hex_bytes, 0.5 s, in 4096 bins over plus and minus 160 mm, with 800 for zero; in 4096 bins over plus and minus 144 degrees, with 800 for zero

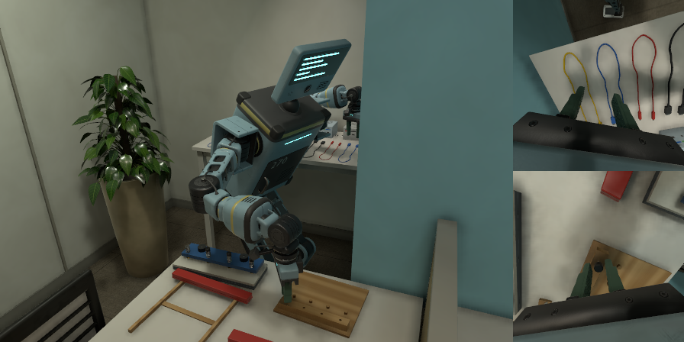R 50 741 879, 0 100 0, -12 0 99, 24. L 471 616 1929, 0 100 1, -61 -1 79, 50. Base. Camera 1547, -2 38 92, 100 5 0

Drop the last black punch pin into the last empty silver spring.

80280080C800800800F0E8008008008008008008AE800800800
